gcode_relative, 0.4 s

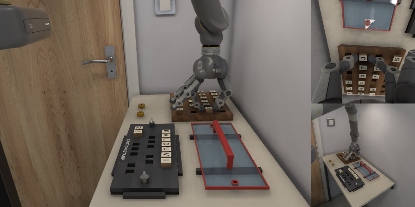R 639 125 48, 1 0 -100, -98 18 -1, 28, tips 0 -27 176, 30 123 159, 0 25 178, -30 125 157. Camera 347 -590 354, 13 92 -36, 99 -16 -4

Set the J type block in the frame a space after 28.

G91 G1 X0.1 Y0.3 Z-1.4 A0.0 B0.0 C0.0 S6.9
M100 (thumb) 0.0 4.0 0.0
M100 (middle) 0.0 -4.3 -0.1
